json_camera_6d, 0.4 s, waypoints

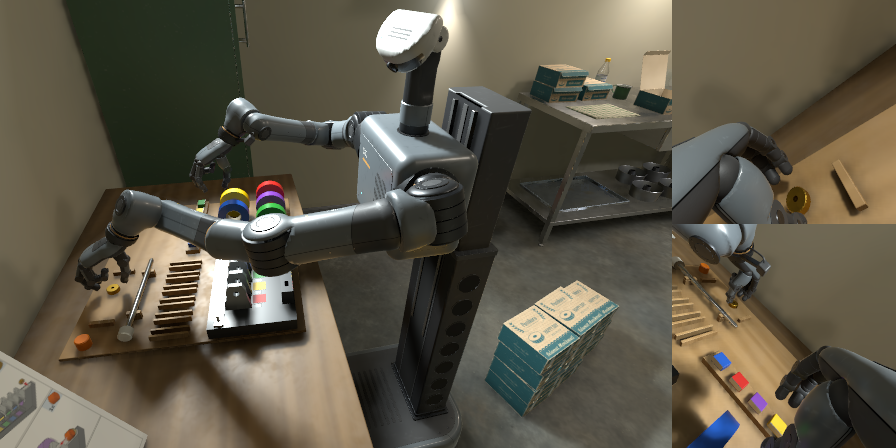R -356 -114 1102, -5 83 55, -92 18 -35, 41, tips 17 17 123, 26 74 124, 6 77 124, -13 40 67. L -538 133 900, -4 83 55, 95 -13 27, 41, tips 17 -18 123, 26 -75 125, 6 -75 124, -13 -40 66. Base. Camera 673, 2 -83 -56
{"right": {"position": [-0.356, -0.114, 1.102], "rotation": [0.393, 0.526, -0.754, -0.918, 0.178, -0.354], "gripper": 0.041, "thumb": [0.017, 0.017, 0.123], "index": [0.026, 0.074, 0.124], "middle": [0.006, 0.077, 0.124], "ring": [-0.013, 0.040, 0.067]}, "left": {"position": [-0.538, 0.133, 0.900], "rotation": [-0.298, -0.541, 0.787, 0.953, -0.131, 0.272], "gripper": 0.041, "thumb": [0.017, -0.018, 0.123], "index": [0.026, -0.075, 0.125], "middle": [0.006, -0.075, 0.124], "ring": [-0.013, -0.040, 0.066]}, "base": [0.000, 0.000, 0.000]}

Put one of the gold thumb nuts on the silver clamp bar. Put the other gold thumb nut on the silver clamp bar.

{"right": {"position": [-0.331, -0.165, 1.195], "rotation": [0.600, 0.464, -0.651, -0.799, 0.305, -0.519], "gripper": 0.039, "thumb": [0.017, 0.018, 0.124], "index": [0.026, 0.075, 0.124], "middle": [0.006, 0.075, 0.124], "ring": [-0.013, 0.040, 0.066]}, "left": {"position": [-0.538, 0.133, 0.901], "rotation": [-0.299, -0.541, 0.786, 0.953, -0.130, 0.273], "gripper": 0.039, "thumb": [0.017, -0.018, 0.124], "index": [0.026, -0.075, 0.125], "middle": [0.006, -0.075, 0.125], "ring": [-0.013, -0.041, 0.066]}, "base": [0.000, 0.000, 0.000]}
